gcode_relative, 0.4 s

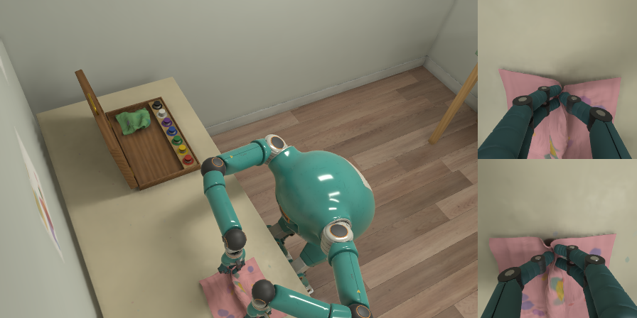R 475 116 44, -2 -1 -100, -100 0 2, 0, tips 0 -14 145, 12 3 146, -12 3 146. L 479 313 45, -3 1 -100, 100 -2 -3, 0, tips 0 11 146, 12 -2 147, -12 -2 147. Base. Camera 879 678 1554, -35 -52 -78, -88 47 8

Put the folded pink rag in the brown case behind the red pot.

T1 G91 G1 X0.9 Y-0.8 Z39.4 A0.0 B-0.7 C0.0 S0.1
T2 G91 G1 X-0.6 Y0.8 Z40.3 A-0.3 B-0.4 C0.0 S0.0
